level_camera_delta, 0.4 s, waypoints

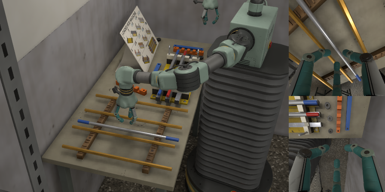R 389 884 2011, 0 100 0, 73 0 68, 46, tips 0 -31 147, 27 16 146, -27 16 147. L -80 1031 1251, 1 100 0, 34 0 94, 36, tips 0 26 147, 23 -13 146, -22 -13 146. Base. Camera 1119, 0 58 81, 100 0 0

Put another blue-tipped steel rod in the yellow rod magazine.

R500500500500500500501i500500500m500500500 L490521490500492501500t500500499i500501500m500500500 B500500500
